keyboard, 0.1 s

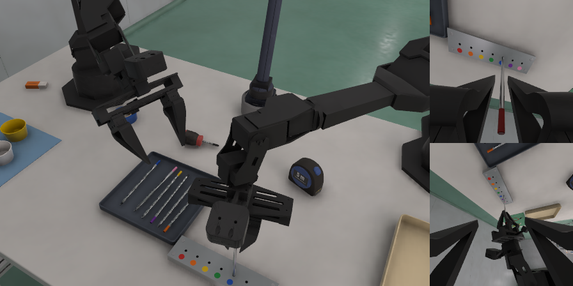R -83 425 470, 46 71 -53, 77 -2 64, 66. L 31 527 352, -7 98 -19, 96 1 -27, 18. Camera 637, 0 66 75, 100 0 0

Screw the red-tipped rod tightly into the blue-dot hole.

R> x1 L> q11
